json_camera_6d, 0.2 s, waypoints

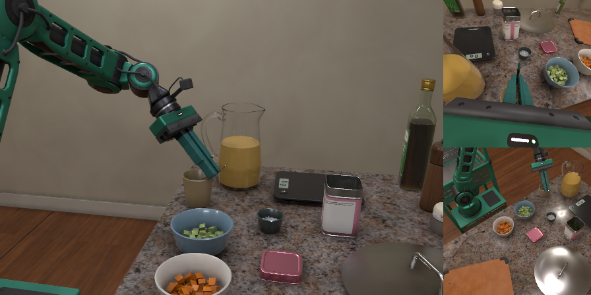R -22 56 1016, 60 80 -9, -50 29 -82, 7. Camera 491, 1 -94 -34
{"arm": {"position": [-0.022, 0.056, 1.016], "rotation": [0.624, -0.534, -0.570, -0.501, 0.286, -0.817], "gripper": 0.007}}

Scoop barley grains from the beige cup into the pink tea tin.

{"arm": {"position": [-0.016, 0.057, 1.013], "rotation": [0.692, -0.428, -0.581, -0.501, 0.294, -0.814], "gripper": 0.000}}
